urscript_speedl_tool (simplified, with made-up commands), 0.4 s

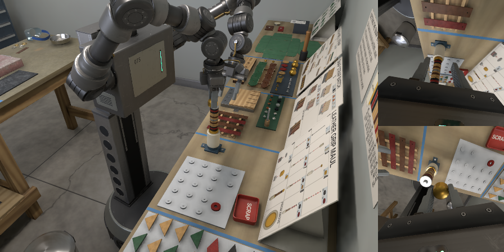R 72 536 860, 0 100 0, 12 0 -99, 34. L 142 598 1005, -25 87 -42, 86 0 -51, 50. Base. Camera 787, -2 60 80, 100 3 0

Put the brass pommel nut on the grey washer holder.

right: speedl(in_tool([-0.051, 0.149, 0.138, 0.01, 0.01, 0.41]), a=5)
right: rq_move(199)
left: speedl(in_tool([-0.112, -0.016, 0.103, -0.06, 0.65, -0.14]), a=5)
left: rq_move(138)
set_base([0.000, 0.000, 0.000])
